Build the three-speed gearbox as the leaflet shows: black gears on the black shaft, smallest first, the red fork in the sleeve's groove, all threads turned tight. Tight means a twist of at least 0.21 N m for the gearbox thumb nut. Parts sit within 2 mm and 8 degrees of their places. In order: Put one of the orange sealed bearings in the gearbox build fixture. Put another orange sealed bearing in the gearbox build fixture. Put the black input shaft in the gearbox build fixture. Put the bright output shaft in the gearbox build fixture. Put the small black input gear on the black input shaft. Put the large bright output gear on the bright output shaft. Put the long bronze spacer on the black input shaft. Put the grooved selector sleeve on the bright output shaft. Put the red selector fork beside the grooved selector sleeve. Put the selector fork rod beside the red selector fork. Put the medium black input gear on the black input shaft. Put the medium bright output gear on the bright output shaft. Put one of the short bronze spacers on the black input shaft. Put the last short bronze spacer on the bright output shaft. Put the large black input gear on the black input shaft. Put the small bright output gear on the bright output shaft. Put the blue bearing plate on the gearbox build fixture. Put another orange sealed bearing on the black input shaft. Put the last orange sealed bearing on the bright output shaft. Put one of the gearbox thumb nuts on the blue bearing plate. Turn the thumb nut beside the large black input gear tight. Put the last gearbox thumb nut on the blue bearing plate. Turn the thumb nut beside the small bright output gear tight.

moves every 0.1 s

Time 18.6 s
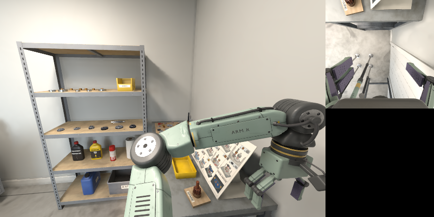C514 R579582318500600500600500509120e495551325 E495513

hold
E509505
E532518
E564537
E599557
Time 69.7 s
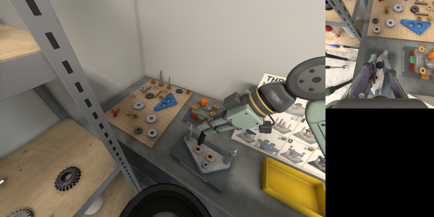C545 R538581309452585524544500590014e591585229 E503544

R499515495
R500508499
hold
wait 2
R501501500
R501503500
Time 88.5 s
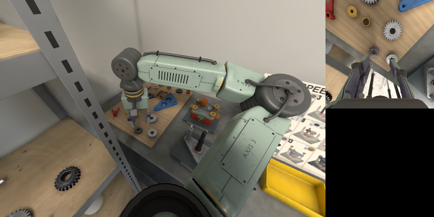C545 R478599333500600503600499505049e564548305 E503544

R484522507497511500500
R493519504499506500500
R498512501
R500505500500500501500
hold
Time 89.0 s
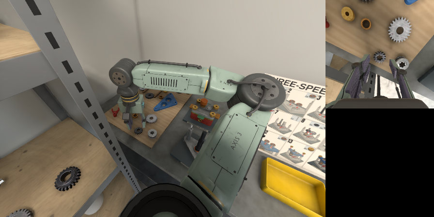C545 R474607335500600500600500495049e560550310 E503544

hold
hold
R501505500
R501511499
R500517499
R500518500
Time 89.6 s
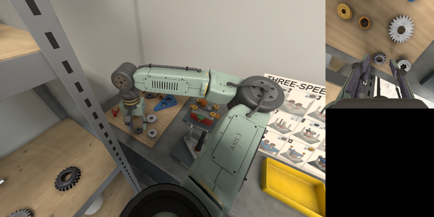C545 R474611335500600500600500495049e561553310 E503544

R500514500
R500508500
R500504500
hold
hold
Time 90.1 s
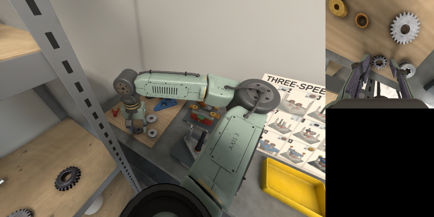C545 R474616335500600500600500495049e561555311 E503544

R500499500500500500480
hold
R500500500
hold
hold
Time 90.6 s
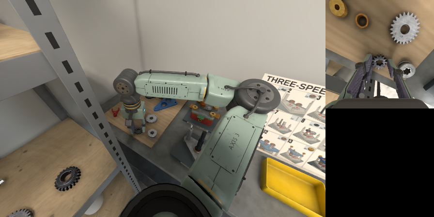C545 R474615335500600500600500495037e561555311 E503544

hold
hold
hold
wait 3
R500492500
R501481499500498500500e501489495
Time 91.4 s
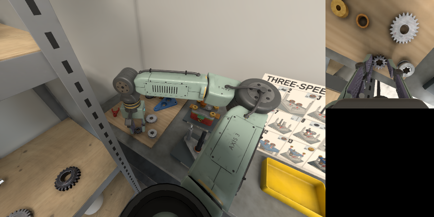C545 R474613335500600500600500495037e561554311 E503544

R508465497500495500500
R517455493500492500500
R529458488500489500500
R541466484500487500500
R549474481500486500500e534509462
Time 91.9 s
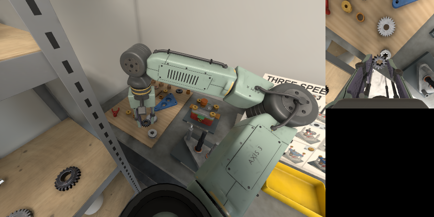C545 R488594329499600501599501513037e569551300 E503544

R552479480499486499500e533503454
R552481479499486499500e530497446
R552481479499485499500e527493440
R553480479500485499500e522493437
R553480479500486499500e516490433
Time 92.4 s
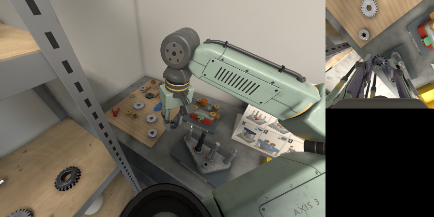C545 R514583318499600501593500538037e584550272 E503544

R552481479499487499500e512493435
R551482479499488500500e505492437
R544486482499490500500e500491444
R536491486500492499500e498494457
R522500491500495499500e499499474
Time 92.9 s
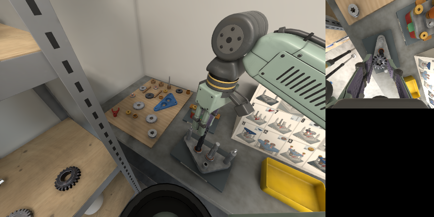C545 R537577309500600501584500554037e587547242 E503544

R511508496500497499500e499501486
R503508499e499499494
Re499499498
hold
hold
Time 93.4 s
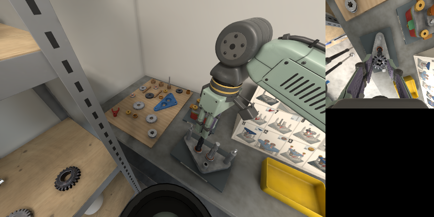C545 R538579309500600500583500555037e586547238 E503544

R500503501
R501508501
R501514500
R500518500
R499523500e504510496
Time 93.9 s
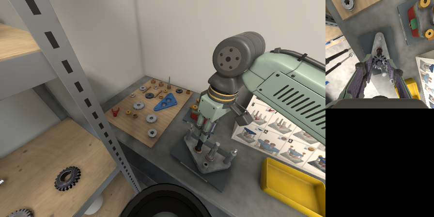C545 R538585309500600500583500555037e588550238 E503544

R500526500e504512497
R500523500e503510498
R500519500e503509498
R500521500e503510498
R500526500e504514498
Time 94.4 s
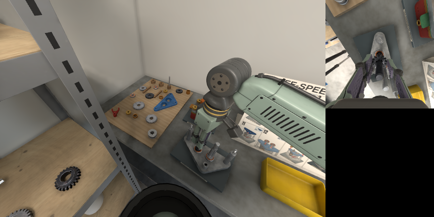C545 R538598309500600500583500555037e589555237 E503544

R500528500e503513499
R500524500e503512498
R500518500e503510498
R500513500e501506500
Re501502498
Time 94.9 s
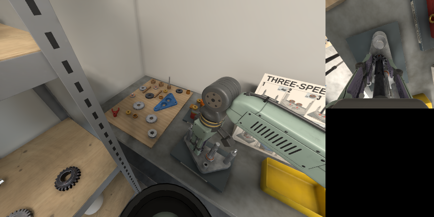C545 R538608309500600500583500555037e591561236 E503544

R500502500
hold
hold
R500501500500500500510
R500501500500500500508
hold
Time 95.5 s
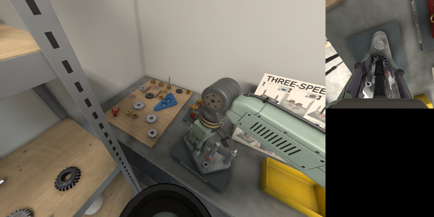C545 R538608309500600500583500555045e591561236 E503544

hold
R500495500
R500487500
R498475504500503500500
R493463510500506501500e494474513
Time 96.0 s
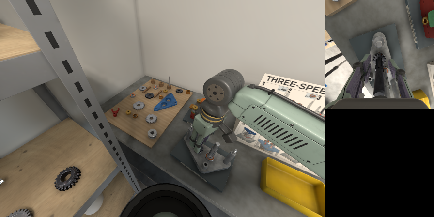C545 R537601310500600501585500553045e590559237 E503544

R485464521499510500534
R476473534499512500500
R469487543500514500500
R467496546501514500500e488487559
R467499547501515500500e486495562
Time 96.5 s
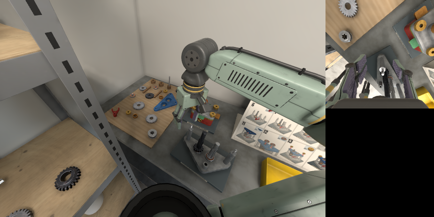C545 R524591329500600500594500533070e585544260 E503544

R467501547500516501500e485503562
R466501547501517500500e480500558
R465501547501517500500e476503556
R464501546501517500500e473505554
R463503543501517500500
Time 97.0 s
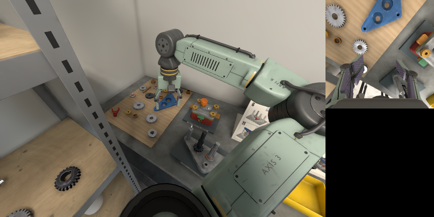C545 R506591353500600499600500503079e573544290 E503544

R459504541501517500500
R456504539501517500500e463502543
R454504535501516500500e462509543
R452505532501516500500
R452509529501515500500
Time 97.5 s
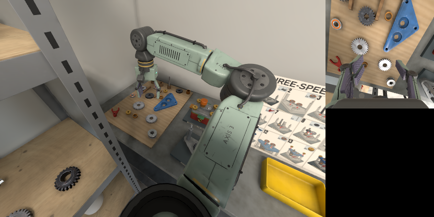C545 R483593371500600499597499474079e554546312 E503544

R452517526501514501500
R460526521501512501500
R474533514501510500500e480511515
R487532507501508500500e492510508
R494525503e499509504
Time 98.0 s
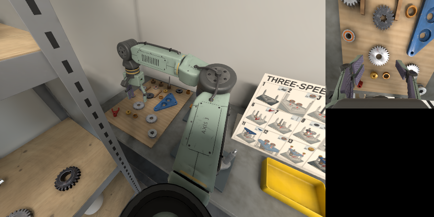C545 R468606379500600500590500457079e540550323 E503544

R498515501501502501500
R500506500501501500500
hold
hold
hold
R500506500
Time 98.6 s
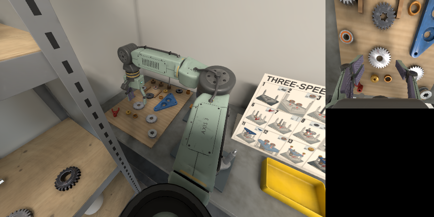C545 R468608379500600501590500456079e540552324 E503544

R500512500
R500517500
R500518501
R500514500
R500509500
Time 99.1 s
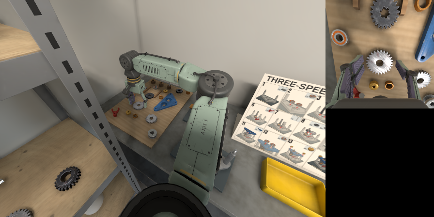C545 R468616379500600500590500456079e541556325 E503544

hold
R500501500
R500500500500500500480
hold
hold
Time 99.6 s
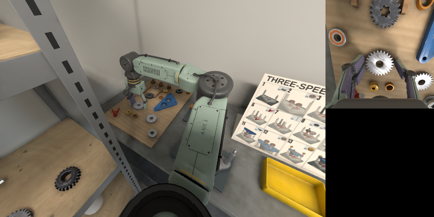C545 R468617379500600501590500456072e541556325 E503544

hold
hold
hold
hold
hold
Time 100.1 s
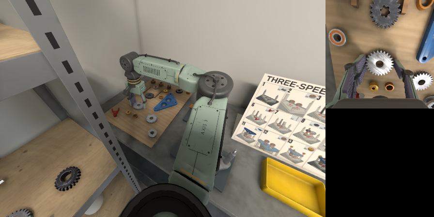C545 R468617379500600500590500456068e541556325 E503544

R500492500
R501483499500502500500e499489497
R505468494500506500500e503481492
R512458488500510500500e509476486
R522459479500512500500e521479480
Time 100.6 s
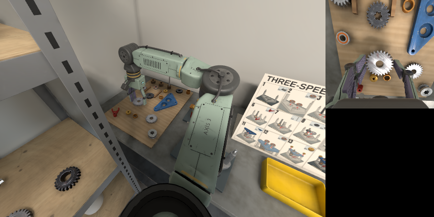C545 R470605377500600501586500449068e542549322 E503544

R530469471499513500500e532493478
R536477465499515500500e539497473
R539482463499516500500e539495468
R539485462499516500500e537490463
R540485461499517500500e536489459
